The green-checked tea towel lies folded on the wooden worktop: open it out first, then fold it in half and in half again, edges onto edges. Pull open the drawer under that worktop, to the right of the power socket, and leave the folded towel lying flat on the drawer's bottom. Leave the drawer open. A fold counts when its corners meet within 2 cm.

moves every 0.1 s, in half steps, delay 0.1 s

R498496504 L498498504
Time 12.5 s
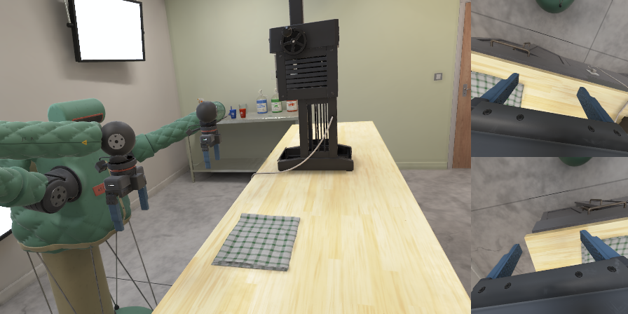C515 R421587442500600500527500596110e298518413 L466590568500600500527500596110e460552693

R499496502
R503498499499498497500
R506500497496498495500
R512500490493496492500
R519498485492492489500
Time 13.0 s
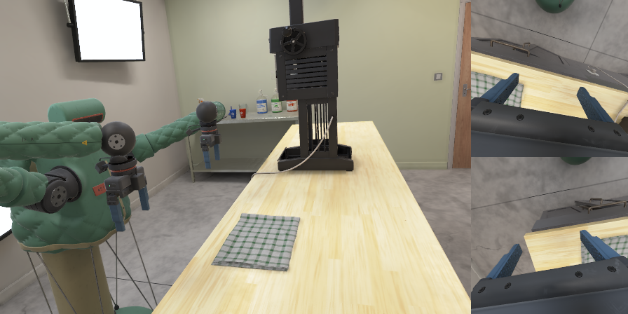C515 R422587442501600500526500597110e298518412 L466590568500600500527500596110e460552693

R525500479490490485500e515496501
R531500476486488484500e516492504
R536498474483486480500e516492504
R541496470482484479500e515498501
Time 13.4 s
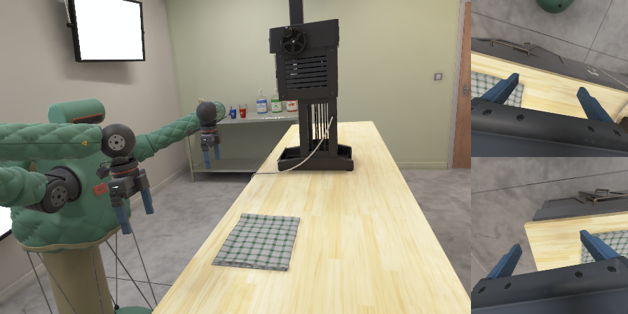C515 R427588437511599493519505598110e298518413 L466590568500600500527500596110e460552693

R545492465479480475500e516500499
R552490462476476474500e516500499
R555486464472474472500e516498499
R559480465469470473500e516498499
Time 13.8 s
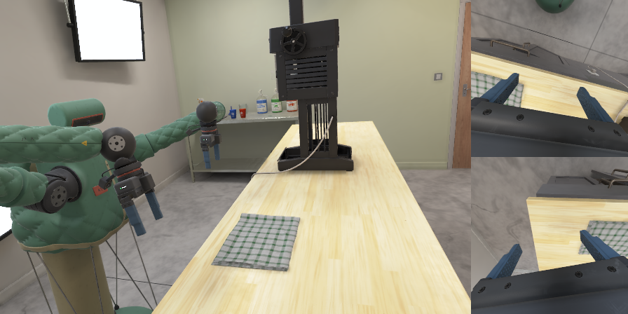C515 R437587430529594482507517598110e298518412 L466590568500600500527500596110e460552693

R562472467466466471500e516498499
R562468472463464471500e516498499
R562462476461460471500e516498499
R561458482459456471500e516500499
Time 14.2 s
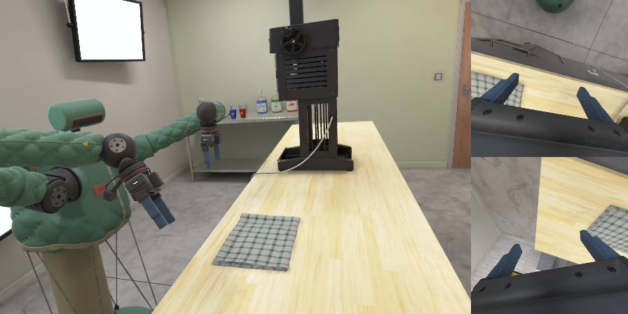C515 R451583422552580470490540591110e299518412 L466590568500600500527500596110e460552693

R562452490454454471500e518498500
R562450499453452473500e521496502
R562448508450450474500e524494501
R559448517449448477500e528492503
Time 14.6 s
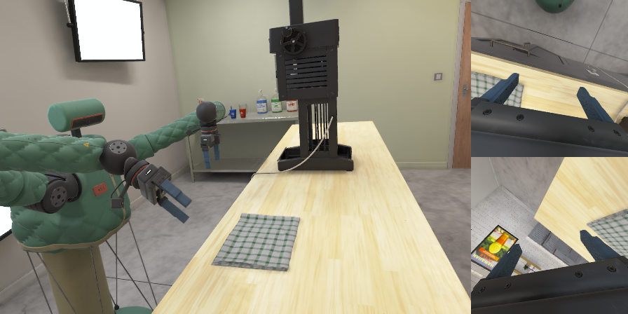C515 R464574419576558470474569568110e299518413 L466590568500600500527500596110e460552693

R554450526446446478500e529490504
R550454533444444482500e534490504
R542464540445442485500e536490505
R534476547443440488500e538490504
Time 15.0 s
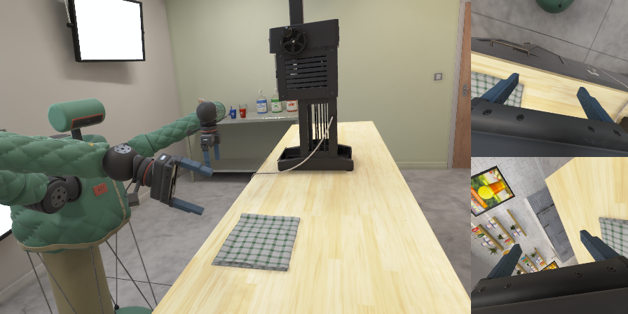C515 R476565423592536485468591525110e302515414 L466590568500600500527500596110e460552693

R524492549443440493500e540492505
R514508550443440497500
R504524548444442502500
R494534542444442507500e544488507
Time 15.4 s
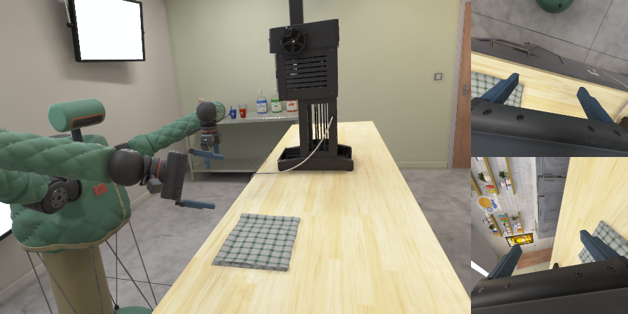C515 R482564433594530513474593473110e307512416 L466590568500600500527500596110e460552693

R484546535444444511500e544490507
R474556524445444514500e544494507
R466564514448446518500e544494507
R461566502450448521500e544494507
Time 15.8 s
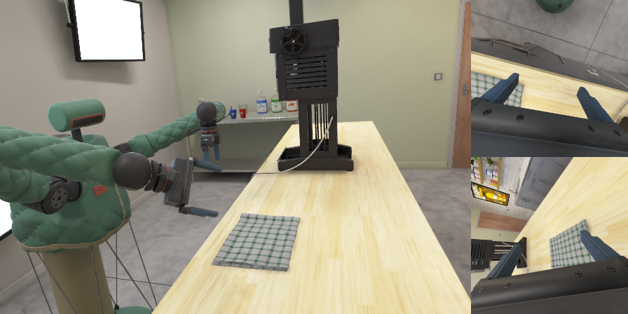C515 R479574440582546534488572431110e312509418 L466590568500600500527500596110e460552693

R454568489450452526500e544494507
R450566478452456527500e544494507
R449558469456458527500e544494507
R446554460460462529500e544496507
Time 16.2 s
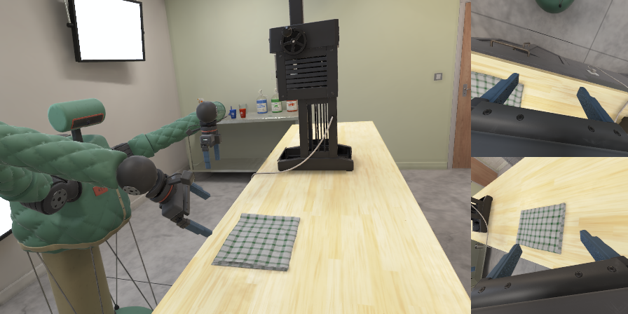C515 R471588437559571538507542410110e317507420 L466590568500600500527500596110e460552693

R447548454462466530500e543498509
R449538451465470529500e541498508
R452530450467472528500e541498508
R455522449470476527500e539498507
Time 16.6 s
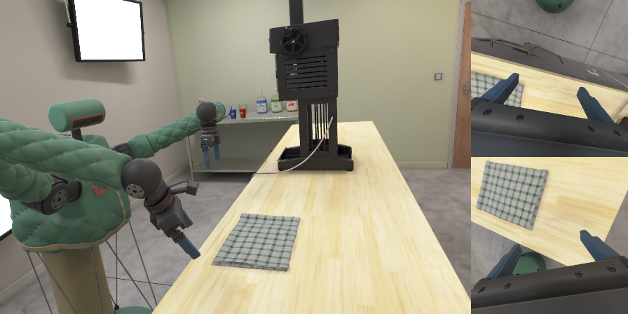C515 R460600427533590528526520405110e322506422 L466590568500600500527500596110e460552693

R456518450471480525500e537500506
R461512454474482523500e536500505
R467506460478486520500e534500504
R473502465482488518500e534502504
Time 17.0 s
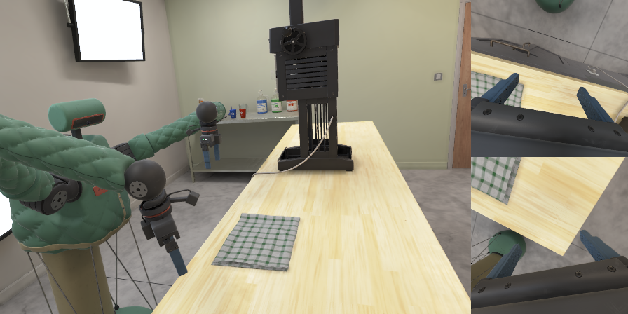C515 R452604417513598512538506408110e325505423 L466590568500600500527500596110e460552693

R476500472485490515500e529502504
R481498481490494511500e528504503
R486496488492496507500e524504501
R492496494
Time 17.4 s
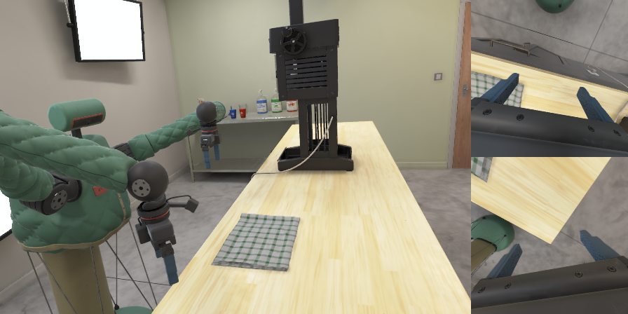C515 R447605410502600502544501410110e327504424 L466590568500600500527500596110e460552693

hold
R497496501
hold
hold
hold
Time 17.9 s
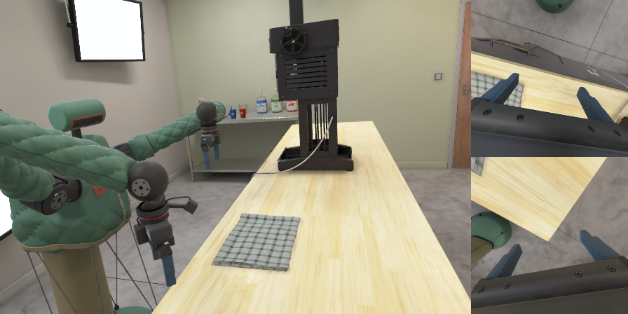C515 R446605409500600500545500411110e327504424 L466590568500600500527500596110e460552693

hold
R497494505
R497492505
R497492505
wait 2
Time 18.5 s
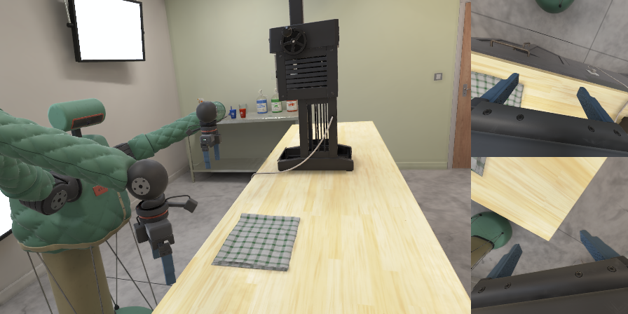C515 R446605409500600500545500411110e326504424 L466590568500600500527500596110e460552693

L501510460500490500492
L505522417500482500485
L507530393500478500500e534498392
R498500499 L507528393498478499492
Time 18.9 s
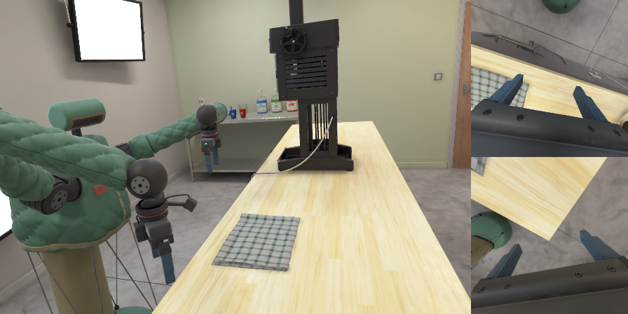C515 R446605409500600500545500411110e326504424 L467593557500600501519499598095e463551685

L506526395498478499500
R495492506 L506526399498478499493
L505526401498476499500e518506389
L507528397498476499492e512506387
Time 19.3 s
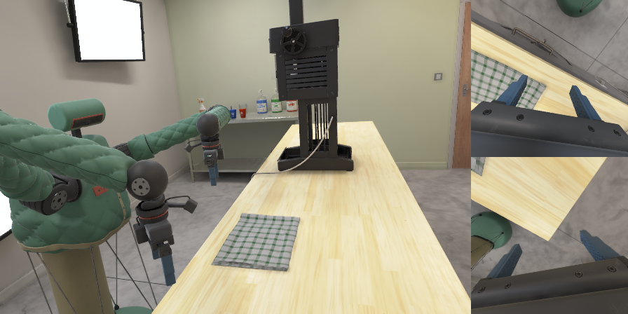C515 R446605409500600500545500411110e326504424 L469600535500600500502500600080e468551664

R499498502 L507526397498478499500e509510385
L507528397498478499493e506516386
L507526397499478497500e502516386
L507526397499478497492e497520385
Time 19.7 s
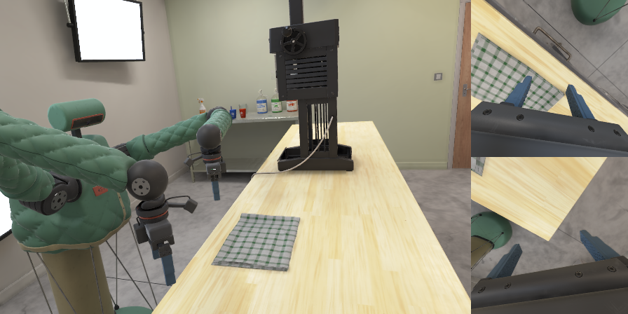C515 R446605409500600500545500411110e326504424 L471606512500600500486500599065e470551642

L506526399498478499500e493520385
L507526397498478499492
L508526395498478499500
L507526397498478499493
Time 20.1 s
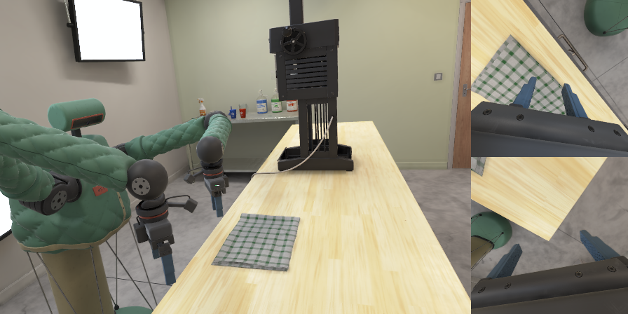C515 R446605409500600500545500411110e326504424 L472612490500600501470499595049e469554620

L507526397498476499500e473530384
L506524406498478499500e468524388
L502514440e477522423
L501502480498496499500
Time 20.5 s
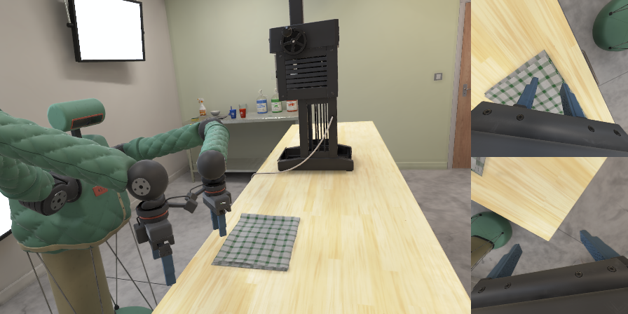C515 R446605409500600500545500411110e326503424 L474619469499600501455499590042e464558598

hold
L501494507
hold
L497498501
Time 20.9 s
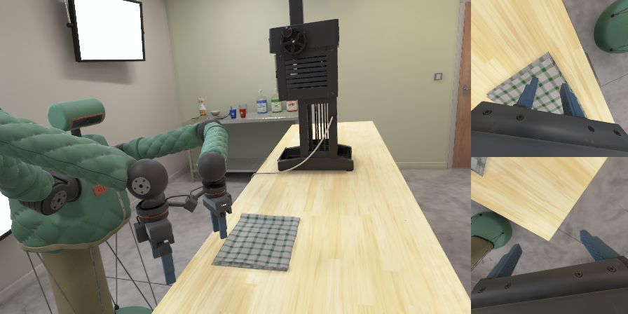C515 R446605409500600500545500411110e326503424 L474619469500600500455500589042e463558596

L496496500
hold
R498494504
hold
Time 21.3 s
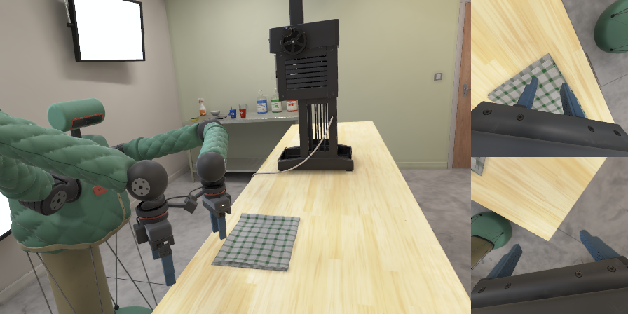C515 R446605409500600500545500411110e326503424 L474619468500600500455500589042e463558595

hold
hold
L498532499500500500503
L500568496
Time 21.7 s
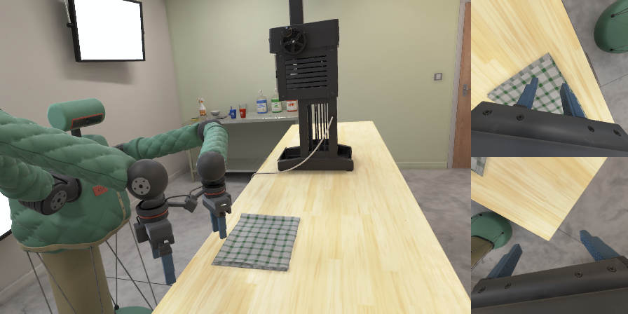C515 R446605409500600500545500411110e326503424 L474619468500600500455500589042e463558596

L500578496
L501564498e499542477
L499544502
L496526503
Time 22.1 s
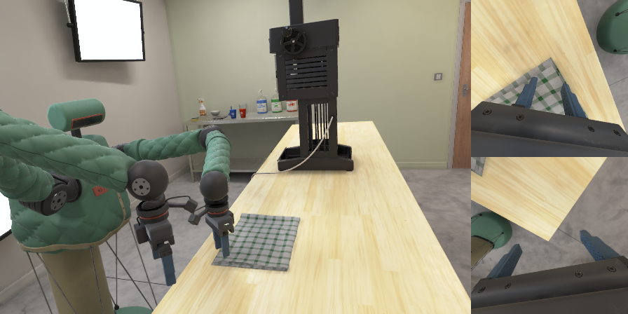C515 R446605409500600500545500411110e326503424 L474634467500600500455500589045e464566594

L498512504
hold
hold
hold
hold
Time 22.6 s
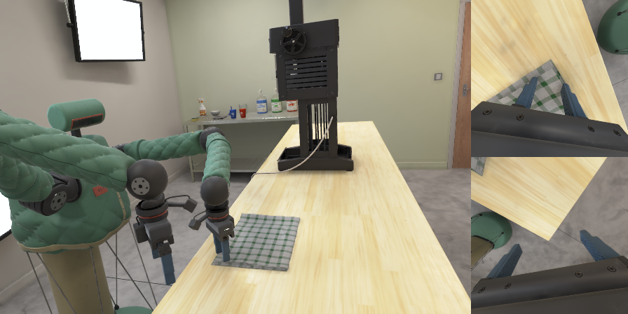C515 R446605409500600500545500411110e326504424 L474637467500600500455500589045e464568594

hold
L498494504
hold
R498496504
L498496504
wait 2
L498498504
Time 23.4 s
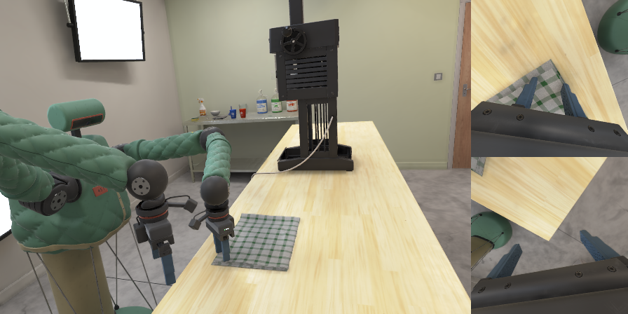C515 R446605409500600500545500411110e326504424 L474637467500600500455500589045e464568594

L498500504500500500460
L498500504500500500460
L499500502500500500460
L499498502498500499490
L498496504498500499495
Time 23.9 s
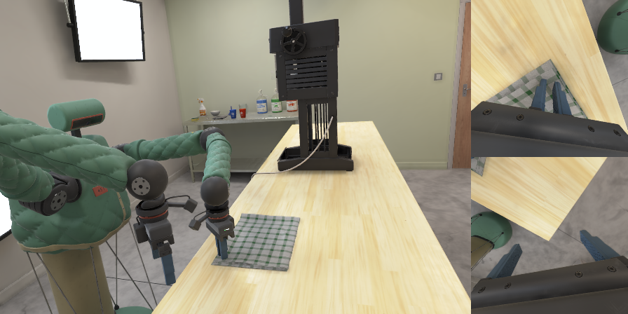C515 R446605409500600500545500411110e326504424 L474637467500600500455500589003e464568594

L498496504
hold
hold
hold
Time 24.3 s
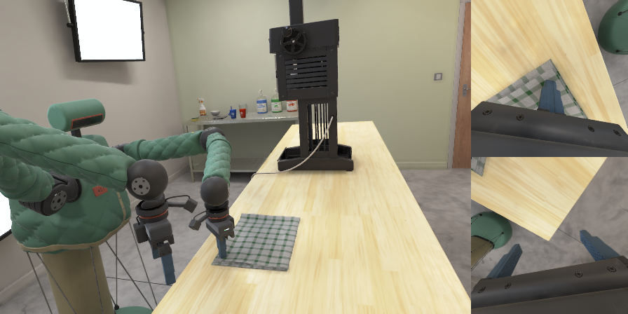C515 R446605409500600500545500411110e326504424 L474637467500600499455500589000e464568594

hold
L500490504500500500523
L500484504500500500540
L500480504500500500540
L500482504501500498533
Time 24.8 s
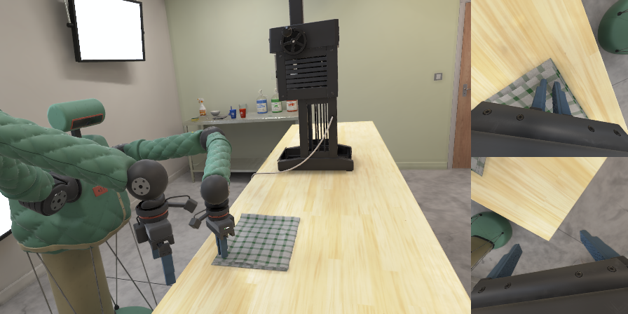C515 R446605409500600500545500411110e326504424 L475636468500600500455500589023e464568594

L500486504
L498492504500500500500
hold
hold
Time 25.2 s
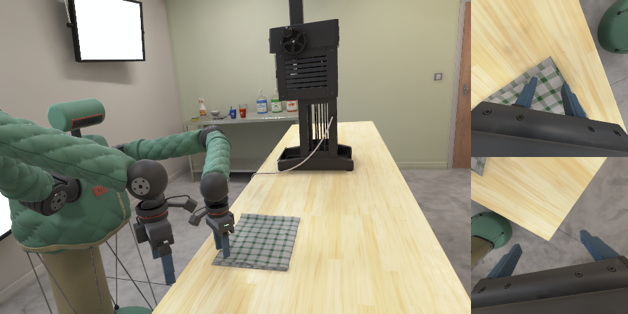C515 R446605409500600500545500411110e326504424 L475634468500600500455500589045e464567595

L500512500
L500526500
L500530500
L499520502e496520482
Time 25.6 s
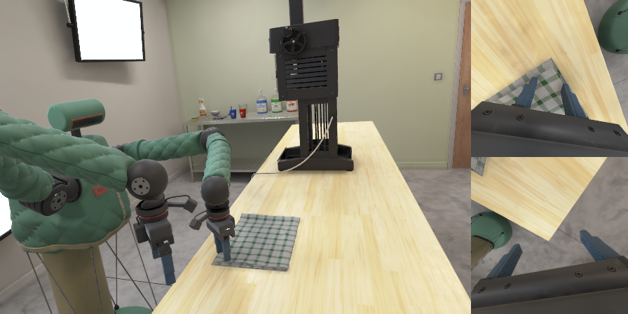C515 R446605409500600500545500411110e326504424 L475638467500600500455500589045e464569594

L498514504
L499514502
hold
hold
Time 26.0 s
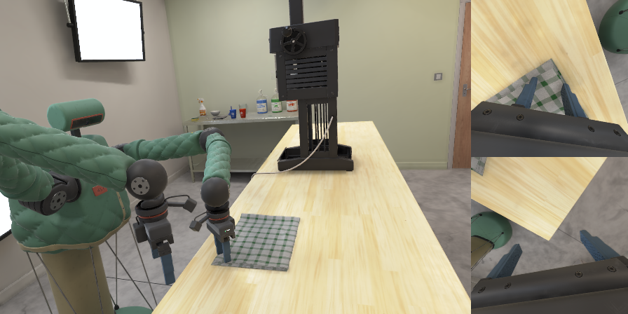C515 R446605409501600500545500411110e327504424 L475638467500600500455500589045e464569594

L499510502
L499506502500500500490
L499504502500500500490
L498504504500500500490
L498504504500500500490
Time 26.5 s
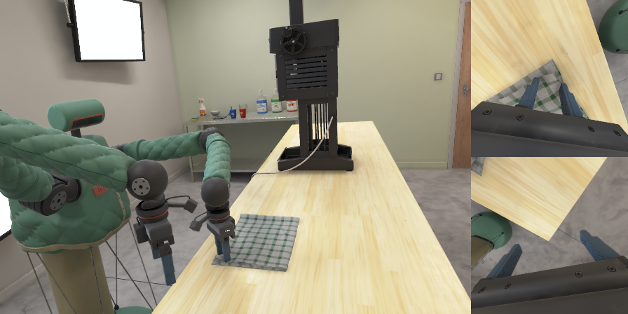C515 R446605409500600500545500411110e327504424 L475638467500600500455500589036e464569593

L498504504500500500490
L498506504500500500490
L498506504500500500490
L498506504500500500491
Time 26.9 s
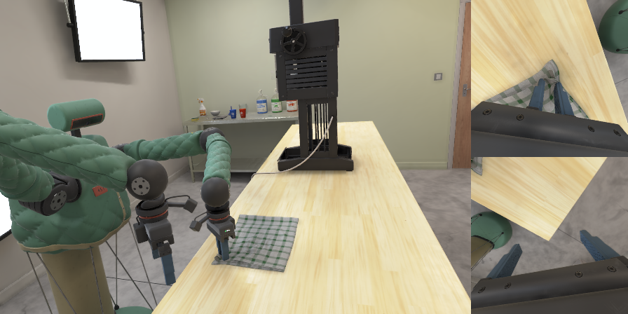C515 R446605409500600500545500411110e326504424 L475638467500600500455500589018e464569594

L498506504500500500491
hold
hold
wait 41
L502484505
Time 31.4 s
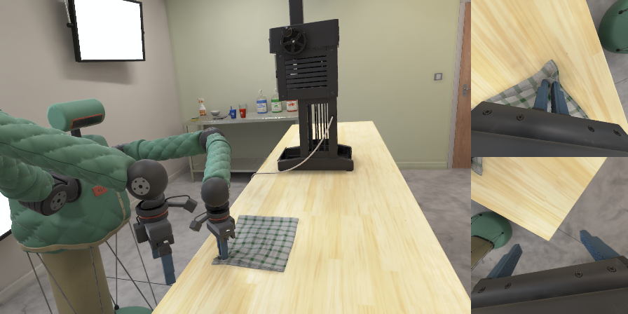C515 R446605409500600500545500411110e326504424 L475638467500600500455500589008e464569594

L505462507
L509448509500498500495
L508442511e493480492
L506442510e493482492
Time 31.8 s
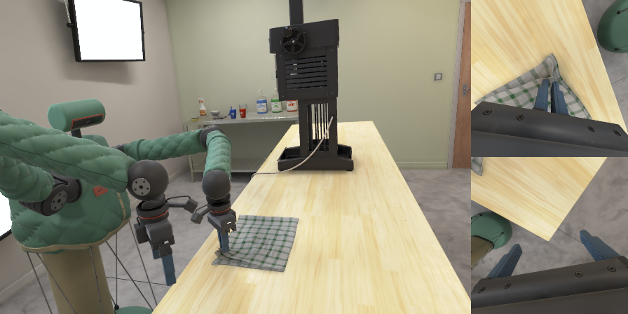C515 R446605409500600500545500411110e326504424 L477631468500600500454500589007e464566595

L504446509e493486492
L503466506
L503486504
L499498502
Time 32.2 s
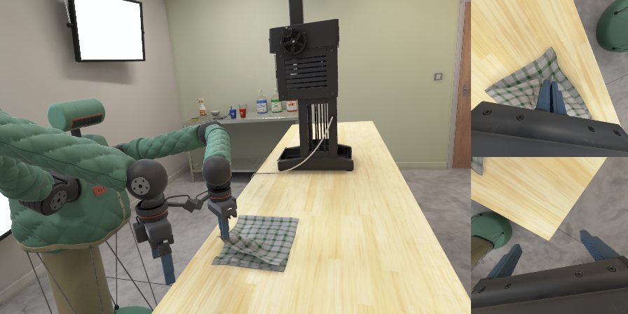C515 R446605409500600500545500411110e326503424 L478622469500600500454500589003e464561596

hold
hold
hold
hold
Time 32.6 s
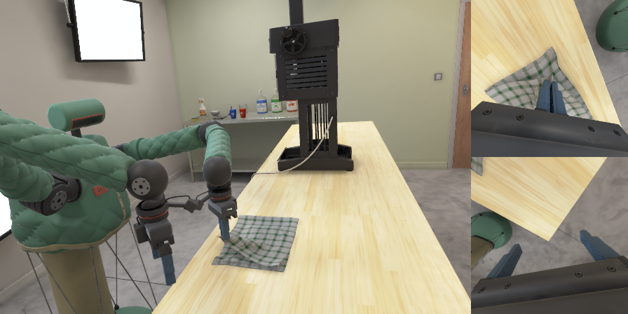C515 R446605409500600500545500411110e326503424 L478623469500600500454500589003e464561596

hold
L527488501500516500500
L556478500500530500500
L571472499499536502500
